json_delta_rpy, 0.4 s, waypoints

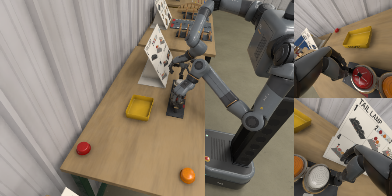R 509 -46 94, 0 0 -100, 98 -21 0, 38, tips 16 19 124, 26 74 125, 6 74 125, -13 40 67. L 471 218 88, -1 0 -100, -66 -75 0, 15, tips 17 -31 124, 25 -63 125, 6 -63 125, -13 -40 67. Base. Camera 487 961 767, 15 -72 -68, -97 -23 3

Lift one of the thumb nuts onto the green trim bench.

{"right": {"position": {"x": -31.2, "y": -1.6, "z": 0.1}, "rotation": {"roll": -0.1, "pitch": 0.0, "yaw": 0.0}, "thumb": {"thumb_x": -0.1, "thumb_y": -0.6, "thumb_z": -0.1}, "index": {"index_x": -0.3, "index_y": 0.2, "index_z": -0.2}, "middle": {"middle_x": 0.0, "middle_y": -0.1, "middle_z": 0.0}, "ring": {"ring_x": -0.1, "ring_y": 0.0, "ring_z": -0.8}}, "left": {"position": {"x": 0.0, "y": -0.1, "z": -1.0}, "grip": 0.13, "thumb": {"thumb_x": -0.4, "thumb_y": -1.0, "thumb_z": -0.1}, "index": {"index_x": 0.0, "index_y": 0.3, "index_z": -0.3}, "middle": {"middle_x": 0.0, "middle_y": 1.9, "middle_z": -0.5}, "ring": {"ring_x": -0.2, "ring_y": 0.0, "ring_z": 0.3}}}
